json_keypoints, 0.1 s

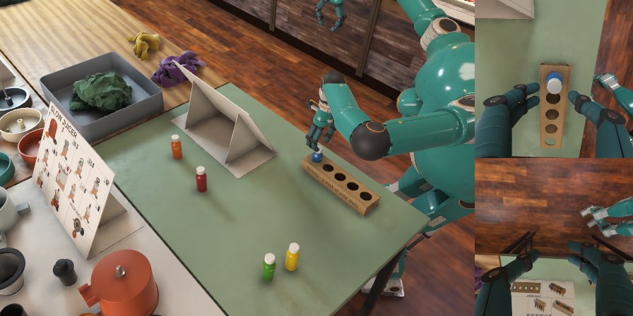R 453 -313 331, -1 0 -100, -85 53 0, 43, tips 0 -31 145, 12 29 146, -12 29 146. L 428 137 128, 1 1 -100, -65 -76 -1, 43, tips 0 31 146, 12 -30 147, -12 -30 146. Base. Camera 509 1200 1052, 13 -70 -70, -98 -19 1
{"right": {"points": [454.1, -313.2, 450.9, 480.3, -330.1, 330.8, 426.5, -296.9, 331.0], "thumb": [0.0, -31.0, 145.3], "index": [11.5, 29.3, 146.4], "middle": [-11.5, 29.3, 146.4]}, "left": {"points": [427.1, 135.5, 248.3, 407.4, 113.0, 127.9, 448.2, 161.4, 128.8], "thumb": [0.0, 30.7, 145.6], "index": [11.5, -29.8, 146.5], "middle": [-11.5, -29.7, 146.3]}, "base": [0.0, 0.0, 0.000]}

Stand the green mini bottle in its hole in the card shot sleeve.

{"right": {"points": [453.9, -313.2, 451.1, 480.4, -330.2, 330.9, 426.0, -296.6, 331.2], "thumb": [0.0, -31.0, 145.1], "index": [11.5, 29.7, 146.5], "middle": [-11.5, 29.7, 146.5]}, "left": {"points": [433.8, 166.9, 265.7, 413.7, 144.4, 145.3, 454.7, 193.1, 146.1], "thumb": [0.0, 30.9, 144.8], "index": [11.5, -29.9, 146.4], "middle": [-11.5, -29.9, 146.1]}}
